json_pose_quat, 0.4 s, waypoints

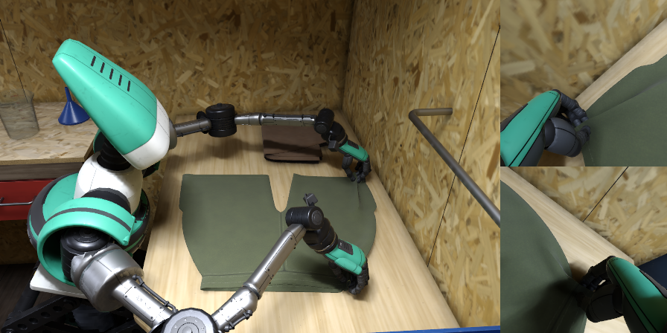R 646 -174 14, 0 0 -100, 99 -11 0, 0, tips 16 46 120, 20 61 124, 4 61 124, -12 60 122, -28 62 109. L 769 235 15, 1 0 -100, -100 10 -1, 0, tips 16 -46 120, 20 -61 124, 4 -61 123, -12 -60 122, -28 -62 109. Base. Camera 412 -841 773, 2 84 -54, 100 -4 -2
{"right": {"position": [0.646, -0.174, 0.014], "rotation": [0.000, -0.744, -0.668, 0.002], "gripper": 0.000, "thumb": [0.016, 0.046, 0.120], "index": [0.020, 0.061, 0.124], "middle": [0.004, 0.061, 0.124], "ring": [-0.012, 0.060, 0.122], "little": [-0.028, 0.062, 0.109]}, "left": {"position": [0.769, 0.235, 0.015], "rotation": [0.004, -0.672, 0.741, -0.003], "gripper": 0.000, "thumb": [0.016, -0.046, 0.120], "index": [0.020, -0.061, 0.124], "middle": [0.004, -0.061, 0.123], "ring": [-0.012, -0.060, 0.122], "little": [-0.028, -0.062, 0.109]}, "base": [0.000, 0.000, 0.000]}

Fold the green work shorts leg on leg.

{"right": {"position": [0.642, -0.174, 0.012], "rotation": [0.001, -0.744, -0.668, 0.003], "thumb": [0.020, 0.067, 0.109], "index": [0.020, 0.045, 0.118], "middle": [0.005, 0.052, 0.121], "ring": [-0.012, 0.057, 0.122], "little": [-0.027, 0.059, 0.109]}, "left": {"position": [0.765, 0.235, 0.013], "rotation": [0.001, -0.674, 0.739, 0.000], "thumb": [0.019, -0.066, 0.110], "index": [0.020, -0.044, 0.118], "middle": [0.005, -0.054, 0.122], "ring": [-0.012, -0.058, 0.122], "little": [-0.027, -0.059, 0.109]}}
